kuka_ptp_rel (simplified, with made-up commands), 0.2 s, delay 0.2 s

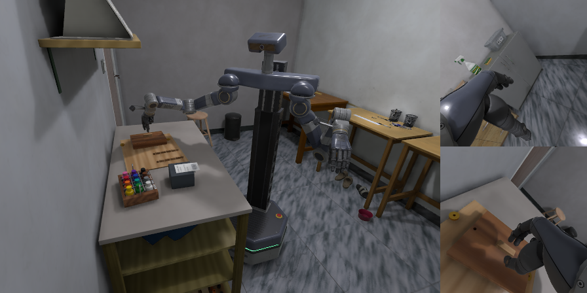R joints 86 68 -66 78 24 -113 93, 311 -655 108, 1 0 -100, -55 -83 -1, 28, tips 15 25 124, 23 68 125, 6 68 125, -10 40 66, -22 39 60. L joints 99 37 -42 129 56 -99 -5, 341 418 172, 20 4 -98, -96 -17 -20, 96, tips 15 12 123, 21 -106 124, 4 -106 125, -13 -107 122, -28 -104 102. Torso joints 519. Base. Camera 1359 373 680, -81 -39 -44, -45 89 3

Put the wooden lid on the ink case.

R: PTP_REL {A1 0.25, A2 -0.14, A3 0.01, A4 -0.08, A5 -0.10, A6 0.09, A7 0.03}
R: GRIP(28.1)
L: PTP_REL {A1 0.06, A2 -0.01, A3 0.04, A4 0.04, A5 0.07, A6 -0.03, A7 -0.02}
